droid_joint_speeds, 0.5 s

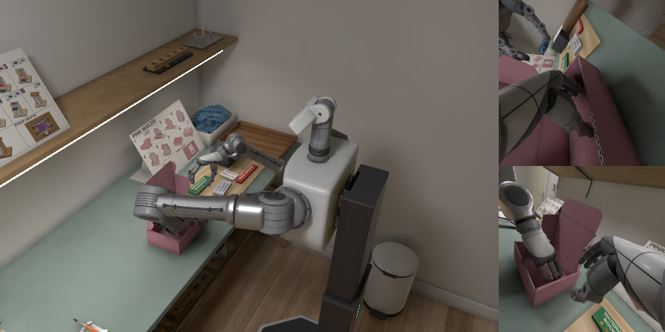R joints 17 29 -11 116 58 -67 -1, 612 -163 979, 8 42 -91, 75 57 33, 57, tips 13 15 134, 25 88 135, 7 87 135, -11 88 131. L joints 82 32 -124 91 -18 -14 93, 604 -17 850, 29 3 -96, -21 98 -4, 82, tips 11 -8 137, 24 -106 136, 6 -107 136, -12 -110 131. Torso joints 812. Base. Camera -267 1144 2171, 36 -73 -58, -89 -46 2

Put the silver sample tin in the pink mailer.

[-0.19, 0.02, 0.05, 0.25, -0.42, -0.13, 0.27, 0.26, -0.001, -0.014, 0.000, 0.001, 0.007, 0.000, 0.000, 0.013, 0.000, 0.000, 0.011, 0.000, 0.30, 0.09, -0.11, 0.30, 0.17, -0.10, 0.08, 0.21, 0.002, 0.046, -0.005, 0.001, 0.001, -0.002, 0.000, 0.012, -0.001, 0.000, 0.017, 0.000, -0.001, 0.000, 0.000, 0.000]
